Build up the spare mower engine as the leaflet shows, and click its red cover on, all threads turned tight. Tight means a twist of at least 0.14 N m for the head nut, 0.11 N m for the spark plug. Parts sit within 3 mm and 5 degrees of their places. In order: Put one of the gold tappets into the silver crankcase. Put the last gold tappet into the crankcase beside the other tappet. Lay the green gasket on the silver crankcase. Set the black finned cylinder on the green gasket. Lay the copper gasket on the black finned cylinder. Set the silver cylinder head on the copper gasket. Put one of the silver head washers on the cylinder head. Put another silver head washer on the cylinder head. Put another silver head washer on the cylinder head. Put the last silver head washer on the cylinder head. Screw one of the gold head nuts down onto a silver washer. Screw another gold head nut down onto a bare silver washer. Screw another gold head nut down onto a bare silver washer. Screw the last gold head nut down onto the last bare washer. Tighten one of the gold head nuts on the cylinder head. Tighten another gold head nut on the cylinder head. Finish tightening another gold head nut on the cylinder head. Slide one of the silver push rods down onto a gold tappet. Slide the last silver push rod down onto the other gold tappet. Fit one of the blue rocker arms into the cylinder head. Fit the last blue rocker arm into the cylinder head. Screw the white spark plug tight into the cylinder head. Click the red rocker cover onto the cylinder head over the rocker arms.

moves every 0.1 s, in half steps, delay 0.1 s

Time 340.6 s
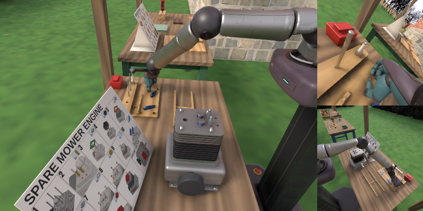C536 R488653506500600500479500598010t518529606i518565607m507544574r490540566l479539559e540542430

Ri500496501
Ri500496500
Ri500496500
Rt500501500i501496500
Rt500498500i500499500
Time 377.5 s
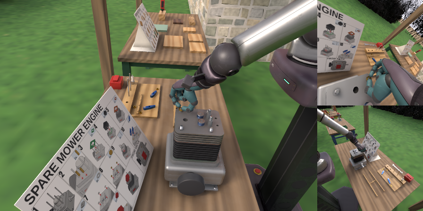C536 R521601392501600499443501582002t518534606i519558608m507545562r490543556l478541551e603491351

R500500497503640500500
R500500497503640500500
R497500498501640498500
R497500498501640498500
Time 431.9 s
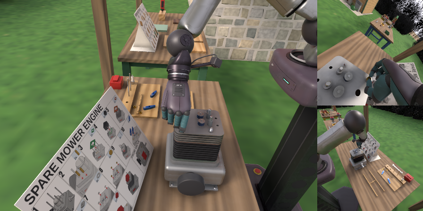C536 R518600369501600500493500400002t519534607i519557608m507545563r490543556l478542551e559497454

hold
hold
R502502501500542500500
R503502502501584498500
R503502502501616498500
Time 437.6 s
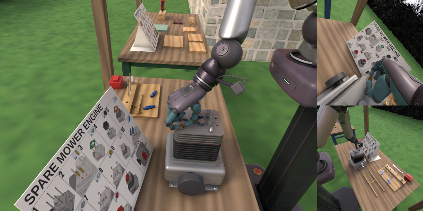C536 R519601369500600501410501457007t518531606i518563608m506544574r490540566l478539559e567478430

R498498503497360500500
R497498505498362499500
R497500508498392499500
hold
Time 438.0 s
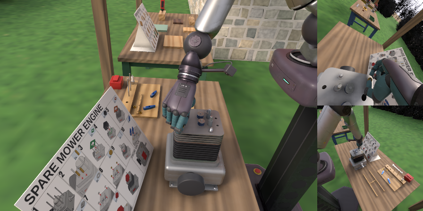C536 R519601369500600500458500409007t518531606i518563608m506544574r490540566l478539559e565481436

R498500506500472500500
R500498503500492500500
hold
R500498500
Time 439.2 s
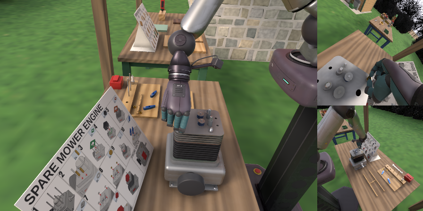C536 R518600369500600500487500401002t518534606i519558608m506544572r490540565l479540558e562483436

R502498504499578502500i501494498m500500497r500500497
R502498504499598502500t501507497i501493497m500500497r500500497l500500498
R503498502500618500500i501493496m500500497l501501498
R505500503500632500500t500509496i501492496m500500497r500501498l501501498e507484466
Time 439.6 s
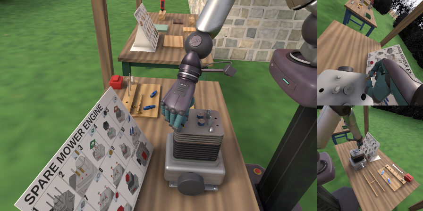C536 R518600370500600500444500417001t518534606i519557608m506544568r490540561l479540555e566480436

R506500502500636500500i501492495m500500497r500501498l500501498e497490444
R506500502502638501500t501510495r500501498l500501498e488500430
R506500502503638500500t501511494i502491494m500501498r500501498
R506500499503640500500
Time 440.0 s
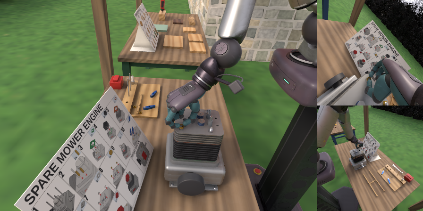C536 R518600370500600499403500477002t517534607i518557608m506544565r490541559l479541553e567478429

R506500499501640498500t501511495m500501498r499501498l500501498
R505500496500640500500
R505500496500640500500
R503500495502638501500r500501499
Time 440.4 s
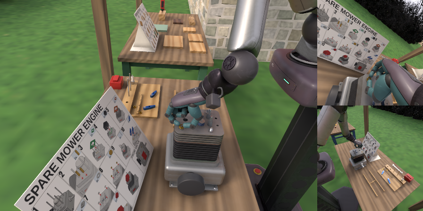C536 R519600370500600499414500552002t517534607i518557608m506545563r490542557l478542551e563481415

R503500495501638498500
R502500494501638498500
R502500494500640500500
R500500493500640500500
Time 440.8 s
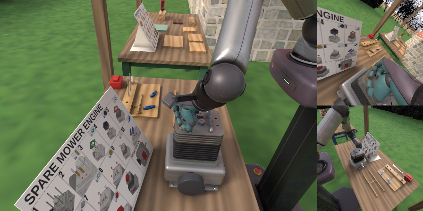C536 R519600370500600500474500597002t517534607i518557609m506545563r490543556l478542551e557490405

R499500494500640500500
R496502495498640499500
R496502495497640500500
R495502497499640502500e466552542
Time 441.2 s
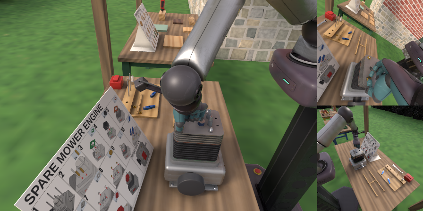C536 R520600369500600500549500587002t517535607i518558609m506545563r490543556l478542551e552499403

R495500497500626500500e467552565
R494500498500588500500
R496500499
R497500500499520502500
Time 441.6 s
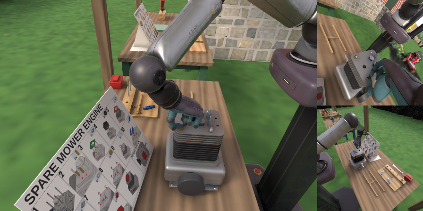C536 R519600369501600501591499542001t517535607i518558609m506545563r490543556l478542551e547507411

hold
R497500500
hold
R497500500499498502500t502509495i502490495
R497500500499468502500t501504498i501496498
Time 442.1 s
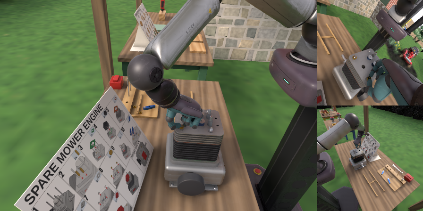C536 R519600369501600501593499537001t517535607i518558609m506545563r490543556l478542551e546507412

R499500502499426502500t500499500i500501500
R499500502499390502500t499497500i499503500
R500500503499370502500t499496500i499503500
R502500501500362500500t500498500
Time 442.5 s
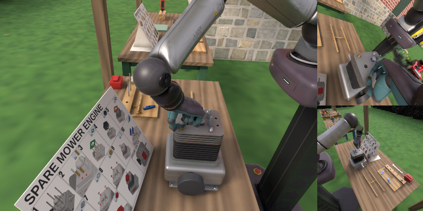C536 R519600369500600500583500556002t518535607i519559608m506545563r490543556l478542551e547506409

R502498504500360500500i500501500
R502498504502360501500
R502498504502360501500i500501500m500500501r500500501l500500501
R502498504502360501500m500499505r500500503l500498504
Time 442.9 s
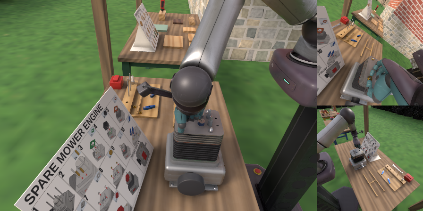C536 R519601369500600500522500598006t517532607i518562609m506545563r490543556l478542551e551499407

R500498503500360500500i500500499m500500506r500499503l500499503
R500498503500360500500m500500506r500498507l500499504
R500498503500360500500m500500506
R502498504500360500500m500500502r500500504l501498504
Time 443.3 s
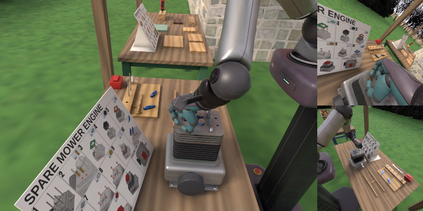C536 R519601370500600500439500579006t517532607i518562608m506545569r490541560l478541554e556490413

R502498504500360500500m500500502r500500502l501498503
R502498504499360502500m500500502r500500502l501499503e534468595
R502498504499360502500m500500502
R500498503499360502500m500500501
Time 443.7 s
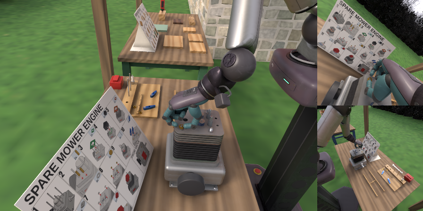C536 R518601370500600500401500514006t518532607i518562608m506544572r490541565l479539558e562482425

R500498503500360500500m500499501
R500498503498360499500
R499496502497360500500
R497496500497360500500e492504480
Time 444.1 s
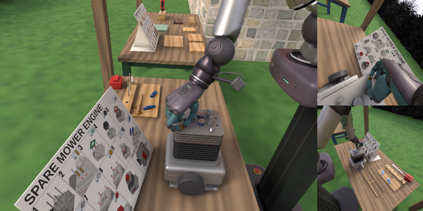C536 R519601369500600501420501440005t518532607i518562608m506543574r490541566l479539559e566479435

R498496503497362500500
R497498505498392499500
R497498508501434498500
hold
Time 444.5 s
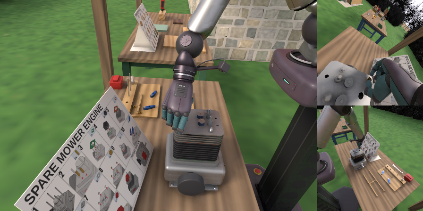C536 R519601369499600500475500403006t518531607i518562608m506543574r490541566l479539559e564481432

hold
hold
hold
Rt500505500i501495500
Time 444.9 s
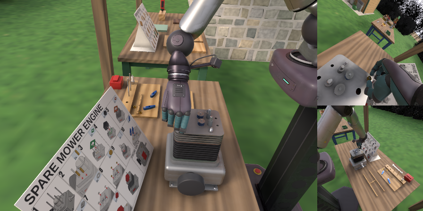C536 R518601370500600501495501400005t518532607i518562608m506543574r490541566l479539559e563482431

hold
Ri500495500
Rt500499500i500499500
Rt500501498i500496498m500500499r500500499
Rt501502497i501495497m500500497r500500497l500500498
R502500501497506500500i501496498
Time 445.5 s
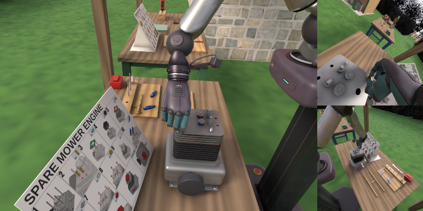C536 R518600369500600501495501400001t517535607i518559608m506543574r490541566l479539559e563482431

R503498502497528500500t500504498i501495498m500500497r500500497l500500497
R503498502499550502500t500505498i501494498m500500497r500500497
R502498504500566500500t501506498i501494497m500500497l501501498
R502498504500578500500t501507497i501493496m500500497r500501498l501501498
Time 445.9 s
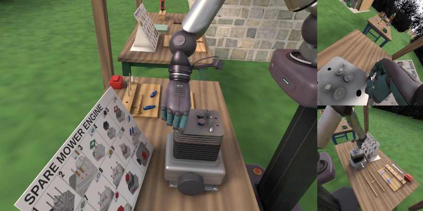C536 R518601369500600500483500401001t517534606i519558608m506543570r490541562l479539556e564481432

R502500504500598500500t501508497r500501498l500501498
R505500503500618500500t501509496i501492496m500501498r500501498l500501498
R505500503500632500500e489518529
R505500503500636500500t502510495i502492495m500501498r500501498l500501498
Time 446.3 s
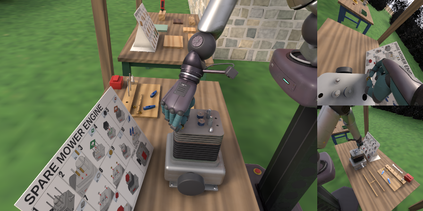C536 R518601370500600500438500422001t517534606i518557608m506544567r490541559l479541554e567479435

R506500502500638500500e469522461
R507500500500638500500t502511495i502491495m500500497r500501498
R507500497500640500500
R505500496502640501500e462534405
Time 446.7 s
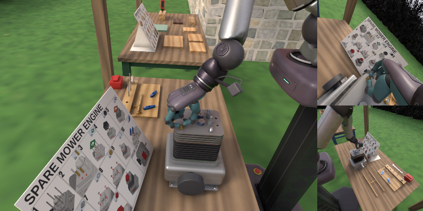C536 R518601370500600499401500486002t518534606i519557608m506544565r490542557l478542552e563482433

R505500496503640500500
R503500495503640500500
R503500495501640498500
R502500494500640500500
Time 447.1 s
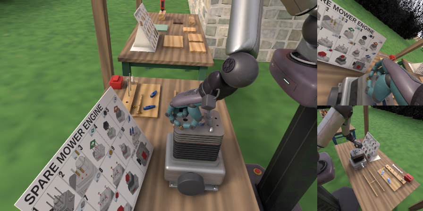C536 R519601371500600500419500559002t517534607i519557608m506544563r490543557l478542552e557488419

R502500494500640500500
R500500493500640500500
R497500493500640500500
R497502493500640500500
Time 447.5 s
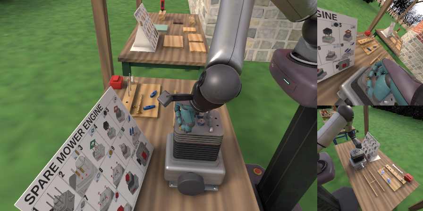C536 R520601370500600500484500599001t517534607i519557608m506544563r490543557l478542552e552496409

R496502495500640500500
R495502497500640500500
R494502498500640500500
R494502498499626502500
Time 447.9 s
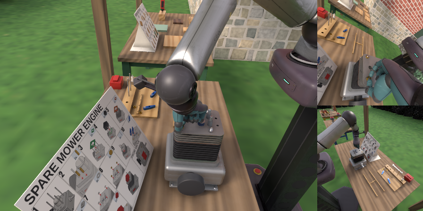C536 R520601369500600500557500582001t517535607i519558608m506544563r490543557l478542552e548505408

R493502500499588502500
R494500501499548502500
hold
hold
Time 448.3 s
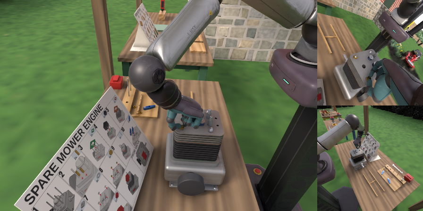C536 R520601369501600501592499540001t517535607i519558609m506544563r490543557l478542552e546509413

hold
R496502502499458502500t502509495i501491495m500501500r499501499l500500499
R498502503499414502500t501504498i500496498r500500499
R498502503499378502500t500499500i500501500m500499500r500499500l500500501
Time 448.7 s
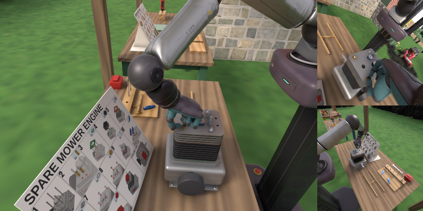C536 R520601369501600500591499541001t518535607i519558609m506544563r490543557l478542552e546509413

R499502504499364502500t499497500i500503500m500499500r500500501l500500501
R498500503499360502500t499496500i500504500
R500500503502358501500t500498500
R500496503502360501500
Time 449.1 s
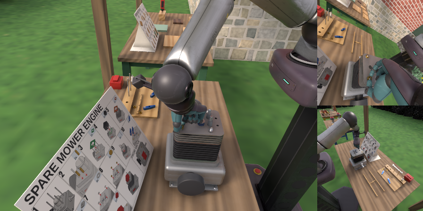C536 R519601369500600499544500590005t517533607i518561608m506544563r490543557l478542552e548505408

R502496504502360501500m500499505r500500502l501498502
R500496503500360500500m500500506r500498506l500499503
R502498504500360500500m500501507r500499504l501497504
R500498503500360500500m500500506r500500504l501498503
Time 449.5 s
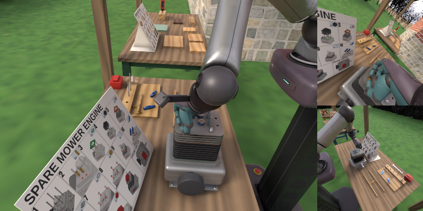C536 R519601370500600500468500595005t518532607i518562608m507543567r490542559l478540554e553495411

R502498504500360500500m500500505r500500502l501499503
R500498503499360502500r500500502
R503498502499360502500r500500502
R503498502499360502500r500499501l500500502
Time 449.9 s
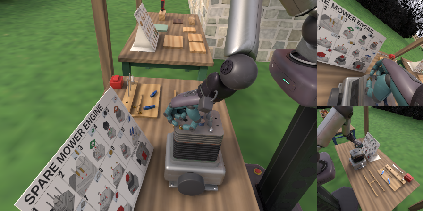C536 R518601370500600500411500545006t518532607i518562608m507544573r490542564l479539558e558486421

R503498502500360500500r500499501e532480593
R500498503500360500500r500499501
R499498504499360502500
R498498503497360500500m500500501
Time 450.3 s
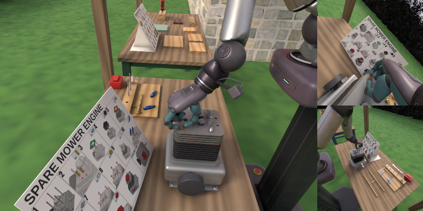C536 R519601369501600501405501469006t518532607i518562608m507544574r490541565l479539559e564482435

R497496500497360500500r500500501
R497496500497360500500
R499496502498368499500
R500498507498404499500
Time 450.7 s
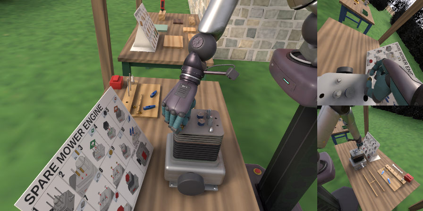C536 R518601369500600500454500411007t518531607i518562608m507544574r490540566l479539560e566479432

hold
hold
R500498503500494500500
hold
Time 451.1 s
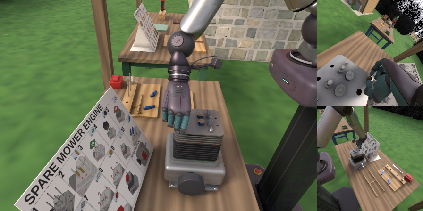C536 R518601370500600500494500400006t518532607i518562608m507544574r490540566l479539560e563482430

hold
hold
Rt500505500i500494500
hold
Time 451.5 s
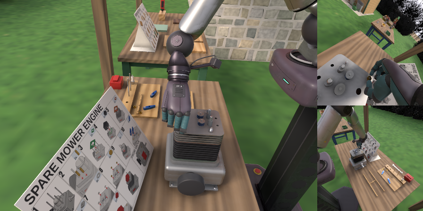C536 R518601370500600500495500400006t518532607i518562608m507544574r490540566l479539560e563482430

Ri501494500
Rt500498499i500498498
Rt500502497i501495496m500500499r500500499l500501499
Rm500500497r500500497l500501498
R500498503500512500500i501495497l501500497
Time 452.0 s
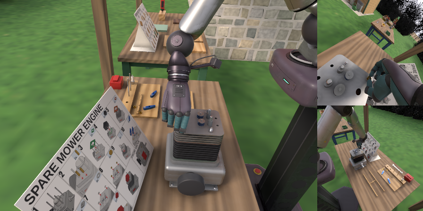C536 R518601369500600500495500400002t518534607i518559609m507544574r490540566l479539560e563482430

R500498503500536500500t500504498i501494497m500500497r500500497l501500497
R502498504500556500500m500500497r500500497
R502498504500570500500t500505498i501493497m500500497r500500497l500501498
R503498502499584502500t501506498i502492497m500500497r500500497l500501498
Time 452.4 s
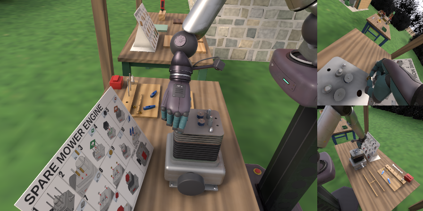C536 R518601369500600500480500402001t518534606i518558608m507544570r490540562l479539556e564480431

R503498502500604500500t501507497i502492496m500500497l500501498
R505500503500622500500t501508496i502492495m500500497r500501498l500501498
R507500505500632500500t500510495i501491495m500500497r500501498l500501498e478534541
R508500503500638500500e467536506
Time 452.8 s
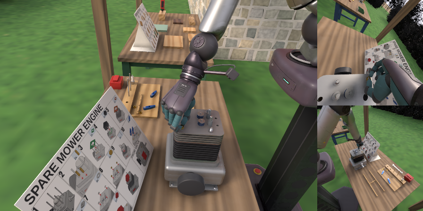C536 R518601370500600500433500425002t518534606i519557608m507544567r490541559l479541553e566479436

R506500502500640500500i501491495m500501498r499501498l500501498e463532459
R507500500500640500500
R506500499502640501500
R506500499502638501500t501510495m500500499r500501499e460536404
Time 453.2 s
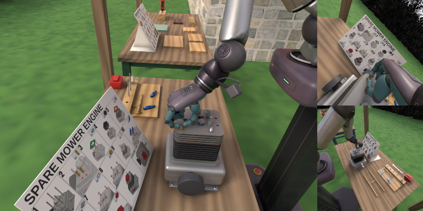C536 R518601370501600499400500492002t518534606i518557608m507545564r490542557l478542551e561484434

R505500496502640501500
R503500495500640500500
R503500495500640500500
R502500494500640500500
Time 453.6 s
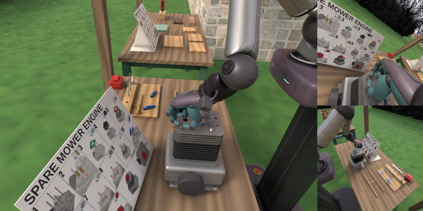C536 R519601370500600499417500556002t517534606i518557608m507545563r490543556l478542551e555490419

R502500494501640498500
R499500494501640498500
R499500494500640500500
R497500493500638500500
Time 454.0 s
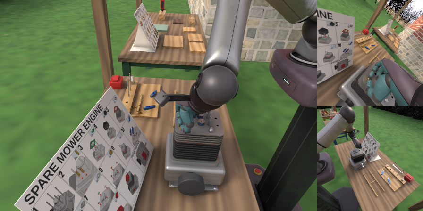C536 R520601370500600500490500599002t517534606i518557608m507545563r490543556l478542551e550499410

R496500495499640502500
R495500497499640502500
R495500497499640502500
R494500498500618500500
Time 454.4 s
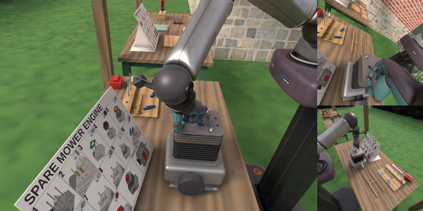C536 R520601369500600500554500584001t517534606i518558609m507545563r490543556l478542551e547507410

R496500499498576499500
hold
R494500501499514502500
hold
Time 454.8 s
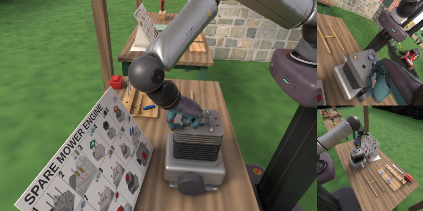C536 R520601369501600500592499539001t517534606i518558609m507545563r490543556l478542551e545511415

hold
R496500502499458502500t501507496i501492496
R498500503499414502500t500502499i500497499
R498500503499378502500t500499500i500501500
